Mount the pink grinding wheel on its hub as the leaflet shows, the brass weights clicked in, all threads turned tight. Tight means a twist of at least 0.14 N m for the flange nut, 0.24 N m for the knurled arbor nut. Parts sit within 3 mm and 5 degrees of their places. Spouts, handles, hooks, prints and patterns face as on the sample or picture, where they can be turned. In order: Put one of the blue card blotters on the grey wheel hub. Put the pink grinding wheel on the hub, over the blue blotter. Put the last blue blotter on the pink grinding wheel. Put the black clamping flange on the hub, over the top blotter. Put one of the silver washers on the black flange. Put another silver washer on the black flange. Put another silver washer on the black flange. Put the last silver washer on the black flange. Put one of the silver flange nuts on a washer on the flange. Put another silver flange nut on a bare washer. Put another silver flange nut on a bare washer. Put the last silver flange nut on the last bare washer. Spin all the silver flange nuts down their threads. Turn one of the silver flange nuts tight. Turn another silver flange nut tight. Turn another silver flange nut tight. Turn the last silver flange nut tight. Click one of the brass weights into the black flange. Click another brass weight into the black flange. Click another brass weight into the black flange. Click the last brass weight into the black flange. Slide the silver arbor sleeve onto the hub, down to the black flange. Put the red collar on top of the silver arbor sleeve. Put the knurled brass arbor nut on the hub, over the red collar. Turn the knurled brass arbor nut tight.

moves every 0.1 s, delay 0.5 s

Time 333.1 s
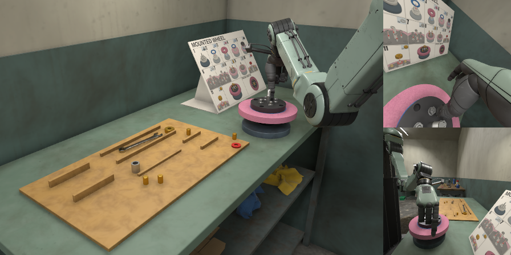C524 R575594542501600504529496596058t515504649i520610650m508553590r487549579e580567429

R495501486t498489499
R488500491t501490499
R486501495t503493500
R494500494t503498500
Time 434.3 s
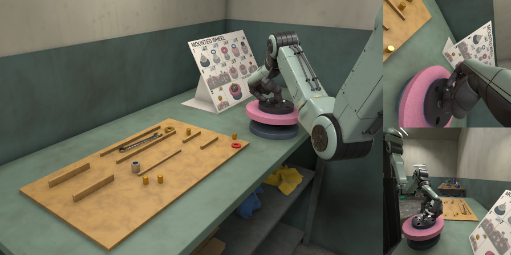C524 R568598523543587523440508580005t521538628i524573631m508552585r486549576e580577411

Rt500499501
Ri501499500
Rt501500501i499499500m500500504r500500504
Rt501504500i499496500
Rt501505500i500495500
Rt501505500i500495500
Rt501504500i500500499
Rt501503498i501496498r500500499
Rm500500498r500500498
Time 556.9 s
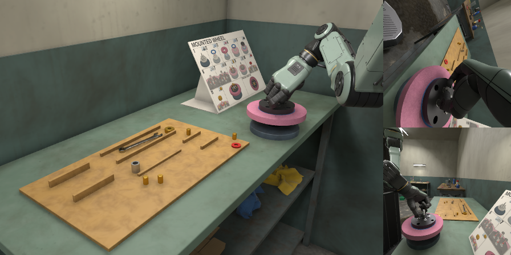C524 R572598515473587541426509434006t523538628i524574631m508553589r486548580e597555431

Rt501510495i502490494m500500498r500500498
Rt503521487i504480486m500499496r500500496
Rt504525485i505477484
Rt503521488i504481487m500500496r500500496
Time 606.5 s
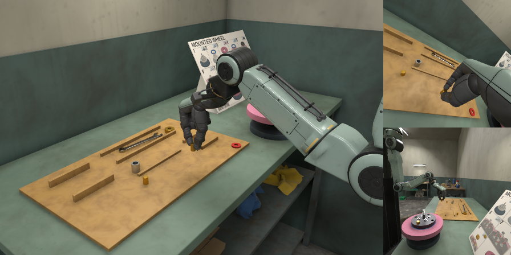C524 R505600452498600502445498584000t519543649i521570650m509554576r486551568e584576374

R538493530501517499500
R539493530501518499500
R538493530500518499500
R538494530500518499500
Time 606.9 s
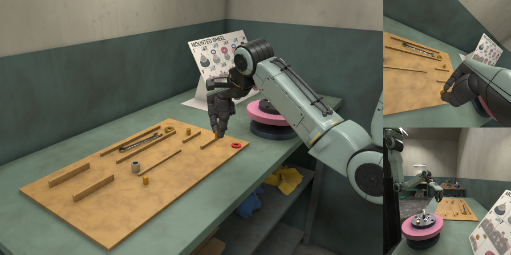C524 R522597465499600502470498595000t519543649i521570650m509554576r486551568e585576375

R538494530500517499500
R538493530500517499500
R538493530501518499500
R538493530501518499500
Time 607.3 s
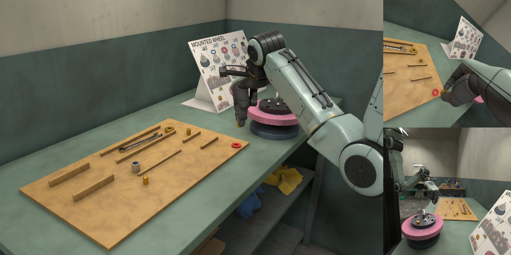C524 R539594478499600502497498600000t519543649i521570650m509554576r486551568e583575379

R539493530500518499500
R538493530500517499500
R536494528500516499500
R532494525500515499500
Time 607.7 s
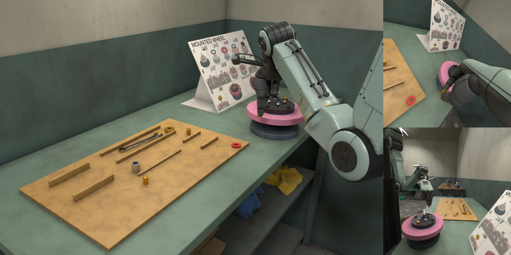C524 R554592490500600501519499598000t519543649i521570650m509554576r486551568e581574388

R523495518501511499500
R513497511501507499500
R506499505
hold
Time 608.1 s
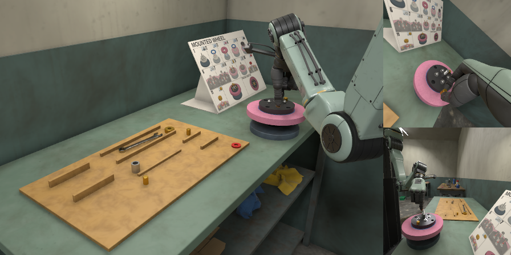C524 R573588504500600501548499588000t519543649i521570650m509554576r486551568e581571399

hold
hold
hold
hold
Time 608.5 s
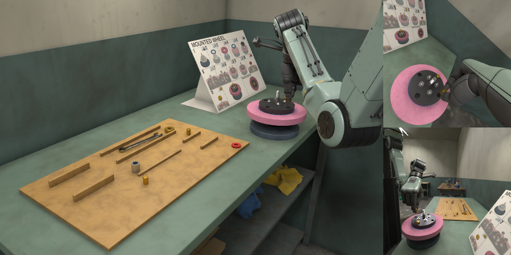C524 R582587511501600501560499580000t519543649i521570650m509554576r486551568e581568408

hold
R499505499501500499500
R499510498502500498500t503515495i502487496
R499513498503500498500
R499513498503500498500
R499509499
R500506500
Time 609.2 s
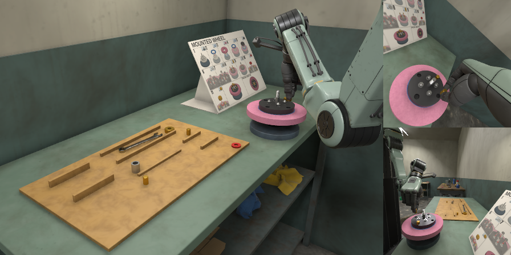C524 R582587512501600501560498580000t519543649i521570650m509554576r486551568e581568408

R500505500
R500504500
R500502500
hold
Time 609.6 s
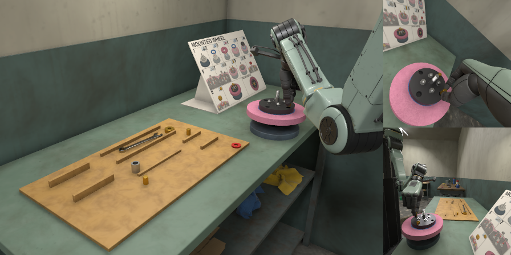C524 R582591511504600505560494580000t520543648i521571650m509554576r486551568e581570404

hold
hold
hold
Rt501507498i501493498
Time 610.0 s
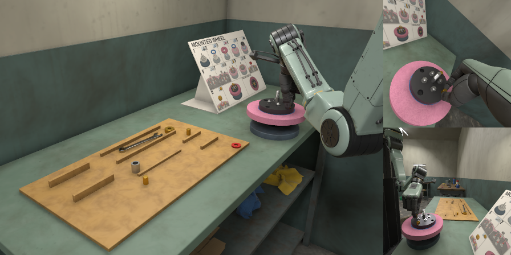C524 R582594511505600505560493580000t520543648i521571650m509554576r486551568e581570403

Rt499500500i500499500
Rt500499500i500501500
Rt500499500
Rt500499500i500500499
Rt500498500i500501500
Rt500495500i499503500
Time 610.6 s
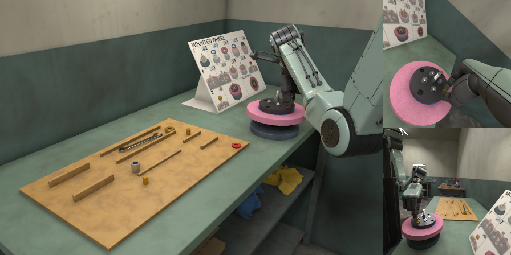C524 R582594511505600505560493580000t520543648i521571650m509554576r486551568e581570403

Rt500495500i499504500
Rt501494500i500502499
hold
R500497500i500499500
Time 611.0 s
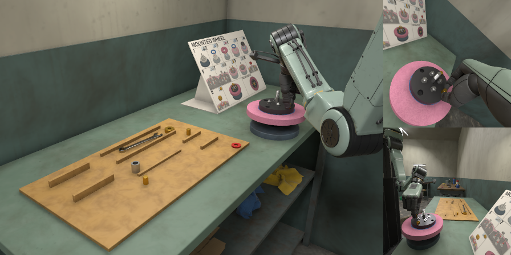C524 R582594511505600505560493580002t519542648i521573650m509554576r486551568e582570403

R500491500
R500488501499500501500t500500501m500498503r500499503
R500489501497500502500m500499504r500497507
R500493501497500502500t499501500m499499509r500497508
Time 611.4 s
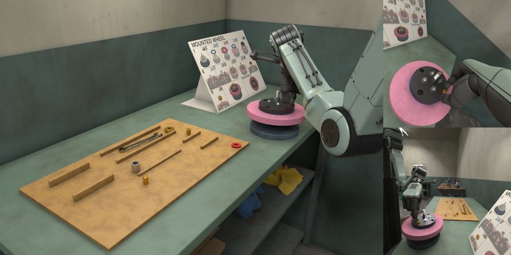C524 R582594511505600505560493580008t520538648i521576650m509554576r486551568e582570403

Rm499501506r500498507
R500499500499500501500m500500504r500500505
Rm500500503r500500504
Rm500500503
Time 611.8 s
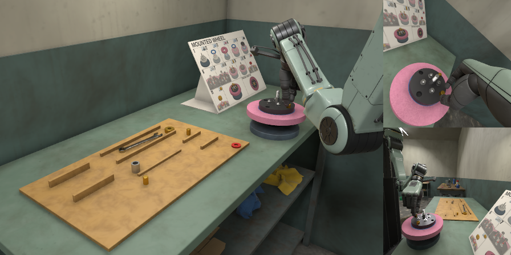C524 R582591511504600504560494580009t520536649i521576650m509553577r486551569e581570404

Rt500502500i500496500m500500505
Rt500504500i501495500
Ri501494500
Rt500504500i501494500
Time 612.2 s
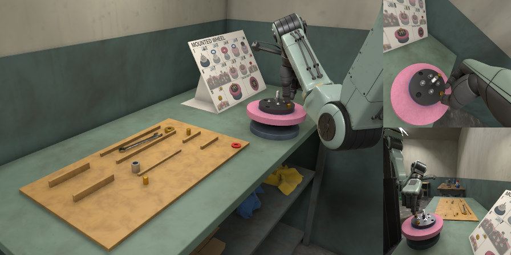C524 R582589511502600502560497580008t519537648i521576650m508553584r486548577e581569407

Rt500503500i500495500
Rt500503500i501494500
Rt500504500i501494500
hold
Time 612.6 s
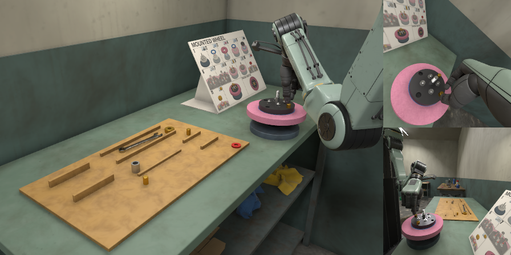C524 R582589511502600502560498580004t519539648i521572650m508553589r486548580e581569407

Rt500504500
Rt500504500i500499500
R500502500t500504500
R500506500t500501500i500498500
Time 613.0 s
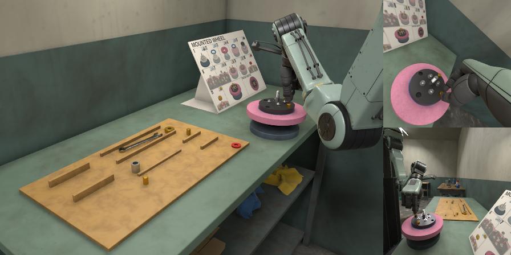C524 R582589511502600502560498580000t520543648i522566651m508553590r486548580e581569407

R500509500t500504499i500495499m500500498r500500498
R500509500m500500496r500500497
R500508500r500500496
R500510499t501511497i502490497m500500496
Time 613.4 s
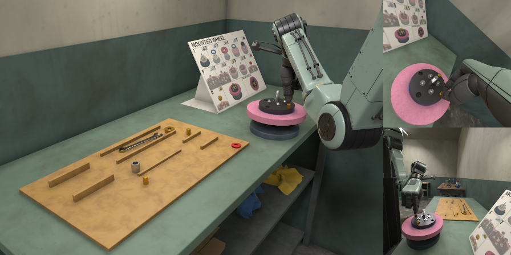C524 R582589511502600502560498580000t520547649i523563651m508553590r486548580e581569407

R500513499t502517494i503485494m500500496r500501497
R500516499t502521492i504479491m500500496r500501497
R500516499t501513496i501490496
Rt502523491i503480491m500500498r500501497
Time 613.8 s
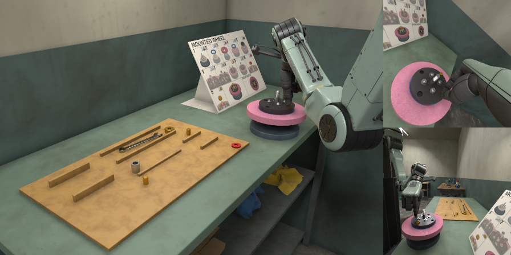C524 R582592511502600502560497580000t519547649i522561650m508553587r486548577e581569406

Rt503524491i504479491m500500497r500501497
Rt503525490i504477490m500500497r500501497
hold
R500513499t503526489i504476489m500501497r500501498
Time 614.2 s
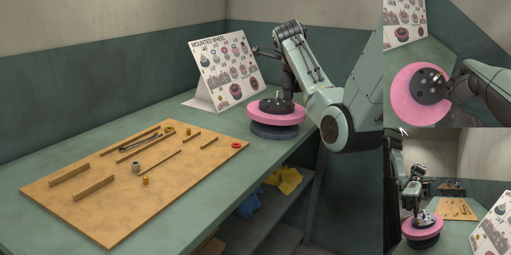C524 R582593511501600504560496580000t519547649i523560650m508553582r486549573e582569405

R499506500t502516495i502486495m500501499r500501499
R499499500t502517494i502485494
R499493500t502514495i501487495m500500502r500500501
R500491500t501505499i499499500m500499504r500499504
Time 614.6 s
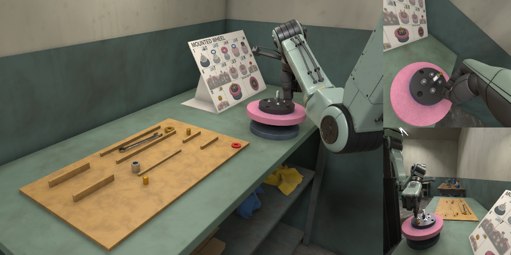C524 R582593511501600504560496580000t519548649i523560650m508553579r486550570e582569405

R500493499t501506499i500498500m500499506r500498506
Rm500499506r500498506
Rt502514495i502489496r500499503
Rt503524490i504477490m500500498r500501498
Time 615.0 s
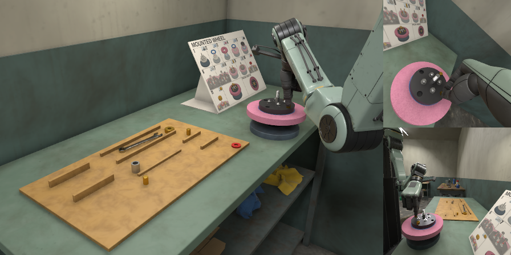C524 R582592511501600502560498580000t519547649i524560650m508554577r486551569e582569406

Rt504525490i505475490m500500496r500500497
Rt504525490i504475489m500500497
R496498496t504514494i503485494m500500501r500499501
R489496492500499500500t502497498i499508500m500500506r500499504
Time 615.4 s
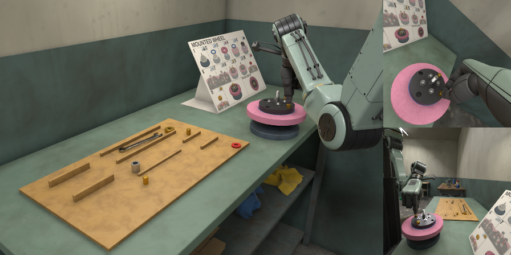C524 R582589511502600502560498580000t519548649i522562650m508553583r486549575e581569407

R478498484500498500500t501483500i497520501m500500507r500499507
R468501477500497500500t500482500i498520500m500500506
R461504471500495500500t500486501i498514500
R458506469500495500500i499505500
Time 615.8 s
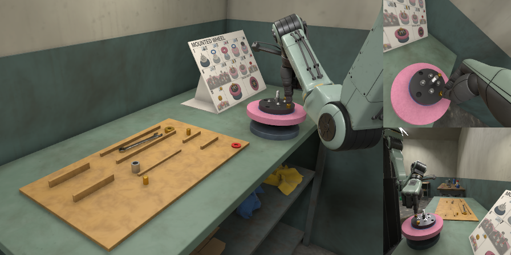C524 R581590511502600502560498580000t517549649i523560650m508552581r486549573e581569407

R457508468500495500500
R456508468499495500500
R456508469499495501500t500501500
R457508469499495501500
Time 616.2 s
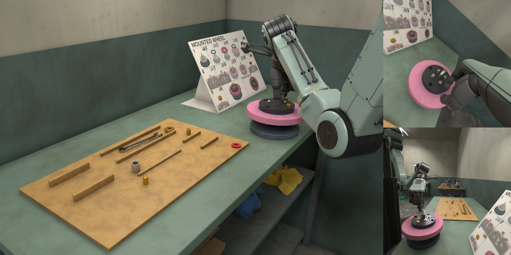C524 R570589503502600502557497582012t519534648i522579650m508552589r486548579e579570402

R457507468499495500500
R457507468499495500500
R456508468499495501500
R456508469499495501500
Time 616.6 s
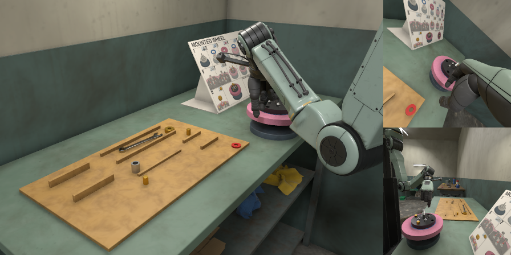C524 R551592488502600503550497586017t519531648i521582651m508552589r486548580e577573392

R456508469499495501500
R456508468499495501500
R456508468500495501500
R456507468500495501500
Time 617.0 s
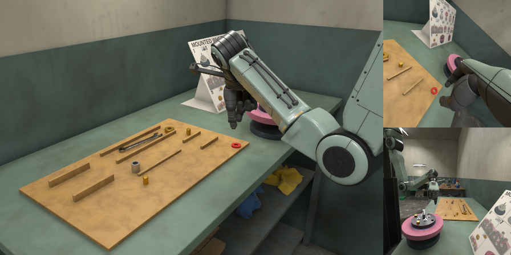C524 R532595474502600503544497590016t519532648i521582651m508552589r486548580e575574386

R456507468499495500500
R456507469499495500500
R456508469499495501500
R457508469499495501500
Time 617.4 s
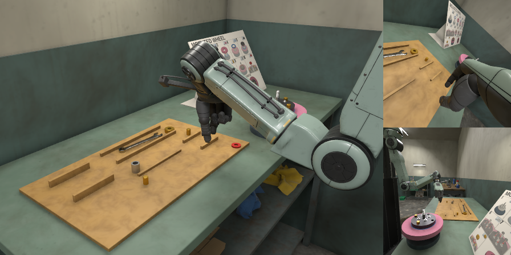C524 R512599460502600503537497593015t519532648i521582651m508552589r486548580e571574383

R461509471499495501500
R466510475499496501500
R476510483
R487509491499498501500
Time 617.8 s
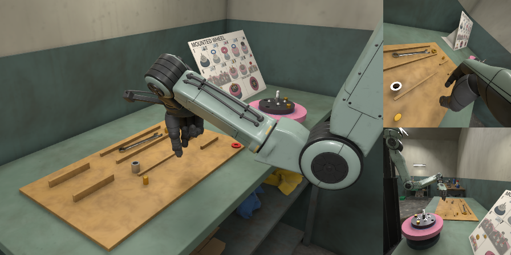C524 R495602447502600503531496595015t519532648i521582651m508552589r486548580e563572381

R495505497
hold
R500499500500500500500
hold
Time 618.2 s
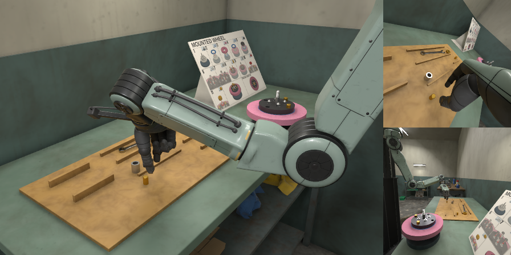C524 R478606434501600503524497597015t519532648i521582651m508552589r486548580e554570379

hold
hold
hold
R499503501
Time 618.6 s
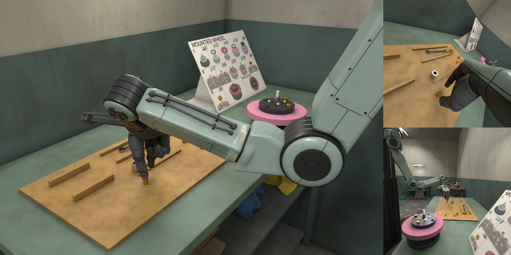C524 R474609432501600503523497597015t519532648i521582651m508552589r486548580e553569379

R497507501
R496511500
R497513500
R499510500500500501500
R500506500
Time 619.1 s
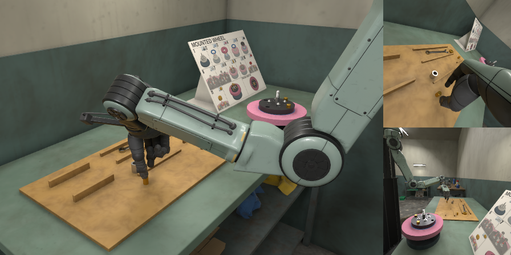C524 R474608432501600503523497597015t519532648i521582651m508552589r486548580e553569379

R500503500
hold
hold
hold
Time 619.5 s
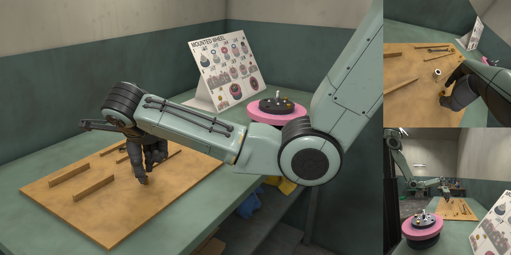C524 R473613432501600503523497597015t519532648i521582651m508552589r486548580e552569379

Rt501502500i500496500
Rt500504500i500495500
Ri500495500
Rt500503500i500495500
Rt500503500i500495500
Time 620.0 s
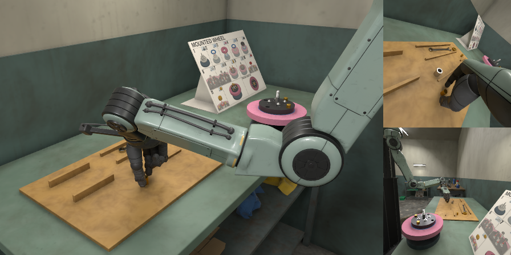C524 R473615432500600503523497597015t519532648i521582651m508552589r486548580e553569379

Ri501495500
Rt500503500i501494500
Rt500503500i501495500
Rt500503501i500494500
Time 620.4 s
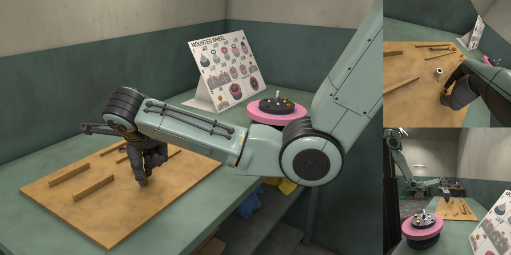C524 R473615432500600503523497597010t519536648i521577651m508552589r486548580e553569379

Rt500499500i500498499
Rt501505498i501493497m500500499r500501499
Rt501511496i502488495m500500496r500500496
Rt502515495i503486495
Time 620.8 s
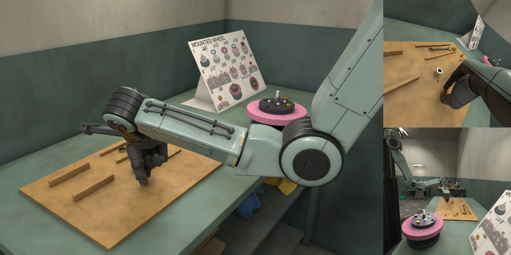C524 R473615432500600503523497597003t519539648i522570651m508552589r486548580e553569379

Rm500500496r500500496
Rt502513496m500500496r500500497
Ri501486495m500500496r500500497
Rm500500496r500501497
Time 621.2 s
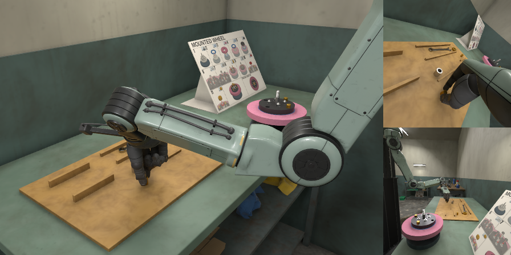C524 R473615432500600503523497597002t519539648i522568650m508552589r486548579e553569379

Rt502512497m500500496r500501497
hold
R501496500m500500497r500501497
R502491501
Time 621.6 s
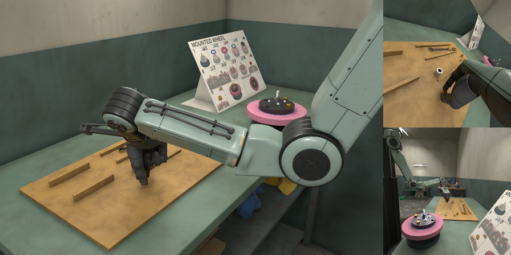C524 R473615432500600503523497597001t519540648i523567650m508553583r486548574e553569379

R507484506500498500500t502513496m500501498r500501498
R515477514500494500500m500501498r500501498
R524476522500491500500
R533481529500488500500
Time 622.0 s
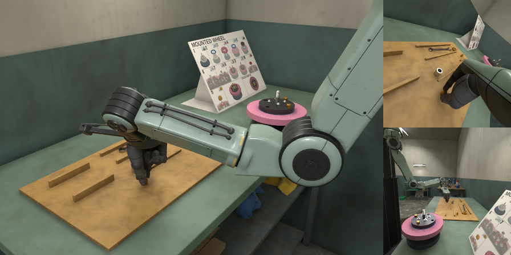C524 R473614432500600503523497597001t519540648i522567650m508553579r486549571e553569379

R537486533500486500500
R538490534500486500500
R538492534501486500500
R539493534501486500500
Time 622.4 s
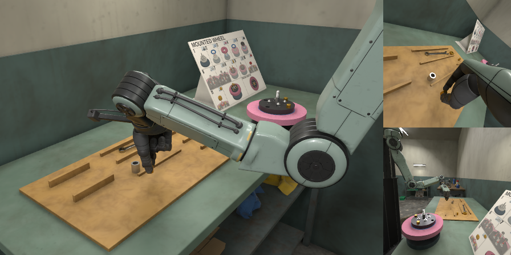C524 R477606436500600503517498599001t519540648i522567650m508554576r486551568e555570379

R539493533501486500500
R539492534501486500500
R539492534501486500500
R538493534501486499500
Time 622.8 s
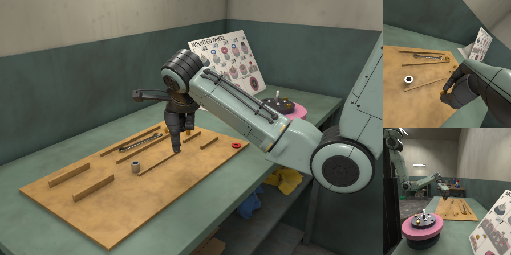C524 R494600451499600502495498600001t519540648i522567650m508554576r486551567e568573380

R538493534500487499500
R539493534500487500500
R539493535501486500500
R539493534501486499500
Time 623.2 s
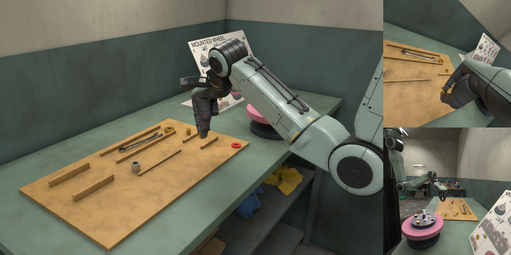C524 R511597466498600502474498596001t519540648i522567650m508554576r486551567e578575380

R539492534501486499500
R538493534500486500500
R538493534500486500500
R539492535500486499500
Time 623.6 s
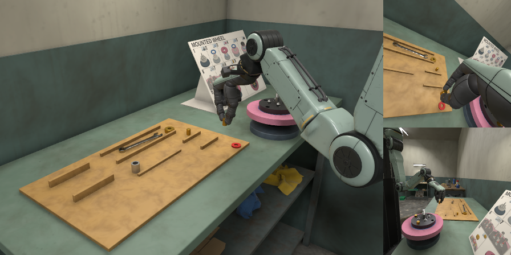C524 R528594481498600501454498589001t519540648i522567650m508554576r486551567e581575385

R537492533500487499500
R533493529500488500500t503513496i502487496r500501500
R526495523501491500500
R518496515501494499500
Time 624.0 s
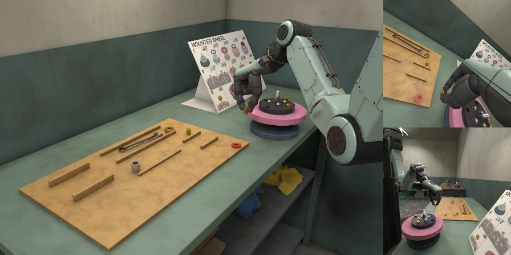C524 R545591497498600501435497576001t519540648i522567650m508554576r486551567e583572398

R509498507500497499500
R502499503500499500500
R500500500
hold
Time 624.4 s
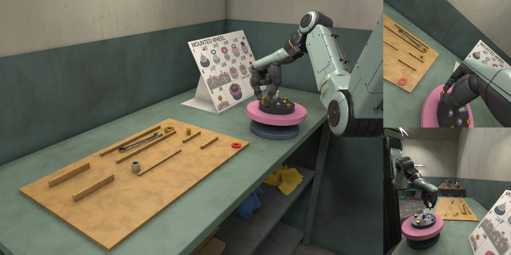C524 R561588511497600501422497562001t519540648i522567650m508554576r486551567e588566415

hold
hold
hold
hold
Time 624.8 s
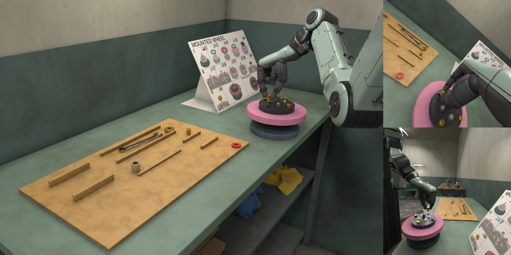C524 R565587514498600501419497558001t520540648i522567651m508554576r486552567e591563420

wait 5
R500505500501499501500
R500510500502499502500
R500512500502500502500
R500511500502500502500
R499508500
R499505500
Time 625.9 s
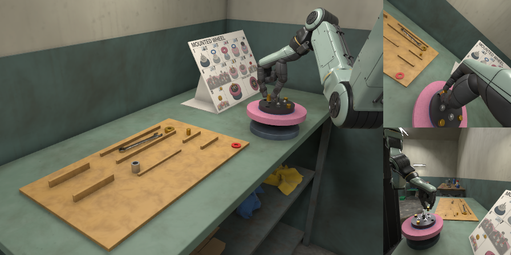C524 R565587514498600502419497558001t520540648i522567651m508554576r486552567e591563420

R500504500
R500506500
hold
hold
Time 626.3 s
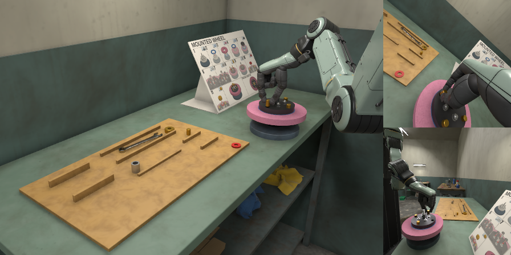C524 R564592514495600504419493558001t520540648i522567651m508554576r486552567e591564417

hold
hold
hold
Rt501509498i502491497
